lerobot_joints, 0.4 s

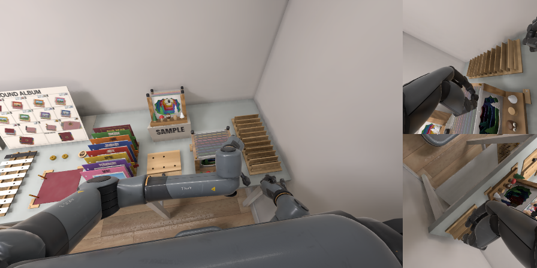R joints -51 26 -18 120 -35 -29 -50, 301 -360 107, 56 -72 -40, 41 66 -63, 15, tips 16 31 123, 25 63 124, 6 62 124, -13 40 66. L joints 38 11 -82 99 -6 -74 48, 424 -167 183, 29 17 -94, -69 72 -9, 3, tips 16 -32 123, 25 -58 125, 6 -44 66, -13 -42 59. Torso joints 833. Base. Head -8 55. Camera 122 -10 777, 57 -8 -82, -14 -99 0
{"right_j1.pos": -51.3, "right_j2.pos": 25.8, "right_j3.pos": -17.6, "right_j4.pos": 120.1, "right_j5.pos": -35.3, "right_j6.pos": -29.1, "right_j7.pos": -50.2, "right_grip.pos": 15, "right_thumb_x.pos": 16.4, "right_thumb_y.pos": 31.1, "right_thumb_z.pos": 123.4, "right_index_x.pos": 24.9, "right_index_y.pos": 62.6, "right_index_z.pos": 124.2, "right_middle_x.pos": 5.6, "right_middle_y.pos": 62.3, "right_middle_z.pos": 124.3, "right_ring_x.pos": -13.1, "right_ring_y.pos": 40.1, "right_ring_z.pos": 66.5, "left_j1.pos": 37.6, "left_j2.pos": 11.2, "left_j3.pos": -82.3, "left_j4.pos": 98.5, "left_j5.pos": -6.5, "left_j6.pos": -73.9, "left_j7.pos": 47.9, "left_grip.pos": 3, "left_thumb_x.pos": 16.4, "left_thumb_y.pos": -31.6, "left_thumb_z.pos": 123.1, "left_index_x.pos": 24.5, "left_index_y.pos": -58.2, "left_index_z.pos": 124.7, "left_middle_x.pos": 5.6, "left_middle_y.pos": -44.0, "left_middle_z.pos": 66.1, "left_ring_x.pos": -13.4, "left_ring_y.pos": -42.0, "left_ring_z.pos": 58.9, "t1.pos": 832.6, "forward.pos": 0.0, "left.pos": 0.0, "turn_left.pos": 0.0, "pan.pos": -7.9, "tilt.pos": 55.0}

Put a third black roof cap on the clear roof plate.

{"right_j1.pos": -51.3, "right_j2.pos": 25.7, "right_j3.pos": -17.7, "right_j4.pos": 120.0, "right_j5.pos": -35.4, "right_j6.pos": -29.0, "right_j7.pos": -50.2, "right_grip.pos": 15, "right_thumb_x.pos": 16.5, "right_thumb_y.pos": 31.4, "right_thumb_z.pos": 123.1, "right_index_x.pos": 25.1, "right_index_y.pos": 62.7, "right_index_z.pos": 124.3, "right_middle_x.pos": 5.6, "right_middle_y.pos": 62.4, "right_middle_z.pos": 124.2, "right_ring_x.pos": -13.3, "right_ring_y.pos": 40.2, "right_ring_z.pos": 66.0, "left_j1.pos": 40.3, "left_j2.pos": 4.2, "left_j3.pos": -81.8, "left_j4.pos": 88.5, "left_j5.pos": -5.1, "left_j6.pos": -71.0, "left_j7.pos": 48.4, "left_grip.pos": 0, "left_thumb_x.pos": 17.4, "left_thumb_y.pos": -41.1, "left_thumb_z.pos": 120.6, "left_index_x.pos": 23.5, "left_index_y.pos": -47.6, "left_index_z.pos": 120.8, "left_middle_x.pos": 5.6, "left_middle_y.pos": -45.1, "left_middle_z.pos": 64.2, "left_ring_x.pos": -13.4, "left_ring_y.pos": -42.6, "left_ring_z.pos": 57.3, "t1.pos": 833.0, "forward.pos": -0.1, "left.pos": 0.0, "turn_left.pos": 0.0, "pan.pos": -7.9, "tilt.pos": 55.0}
